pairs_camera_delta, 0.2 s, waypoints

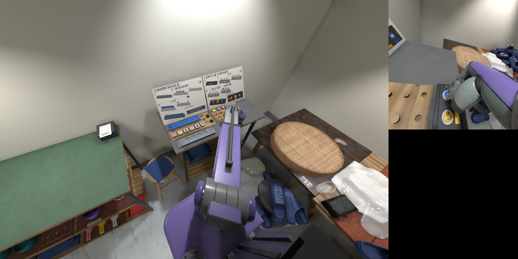R 354 -103 1062, -2 34 94, 100 -5 4, 0, tips 24 47 83, 18 52 120, 6 38 91, -9 32 80, -20 33 74. Base. Head -31 50. Camera 814, 0 -64 -77

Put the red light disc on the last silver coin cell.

position x=-3 y=-2 z=+2 thumb thumb_x=-1 thumb_y=+0 thumb_z=-1 index index_x=+0 index_y=-1 index_z=+0 middle middle_x=+1 middle_y=-1 middle_z=-5 ring ring_x=+0 ring_y=-1 ring_z=-3 little little_x=+0 little_y=-1 little_z=-2 | head pan=+0.0 tilt=-0.1
